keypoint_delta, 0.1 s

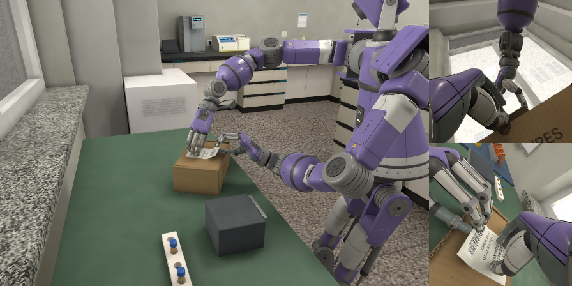R -58 448 1004, -22 97 4, -27 -2 -96, 36, tips 15 21 124, 21 73 125, 4 72 125, -13 73 121. L 18 433 990, -95 26 16, 26 97 -5, 15, tips 15 -31 124, 20 -61 125, 4 -61 125, -13 -62 121. Base. Camera 1455, 0 39 92, 100 1 0

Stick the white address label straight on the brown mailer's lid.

R500503501501500505498500496t500500500i499501500m500500500r500500500 L513499495499496500501504500t500499500i499500500m500500500
